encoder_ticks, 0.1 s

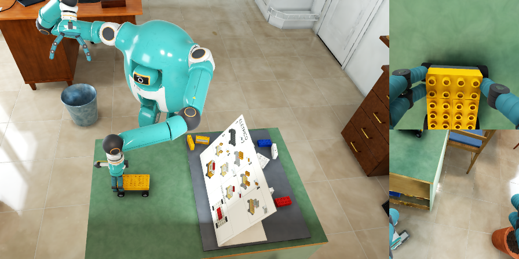R joints 45 84 32 141 -68 101 -69, 306 -260 1193, 57 29 -77, 68 -69 25, 126, tips 0 -75 146, 12 74 147, -12 74 147. L joints 89 38 -65 63 -99 91 -111, 594 139 910, 1 0 -100, -90 -44 -1, 58, tips 0 37 145, 12 -38 147, -12 -38 147. Torso joints 468. Base. Camera 1075 598 1964, -62 -22 -75, -41 91 8
2559,3001,2416,3652,1272,3200,1261,126,0,-75,146,12,74,147,-12,74,147,3057,2477,1311,2770,926,3080,789,58,0,37,145,12,-38,147,-12,-38,147,468,0,0,2048

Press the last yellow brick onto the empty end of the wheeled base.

2559,3001,2416,3652,1272,3200,1261,126,0,-75,146,12,74,147,-12,74,147,3057,2478,1311,2772,927,3080,789,60,0,39,145,12,-39,147,-12,-39,147,467,0,0,2048
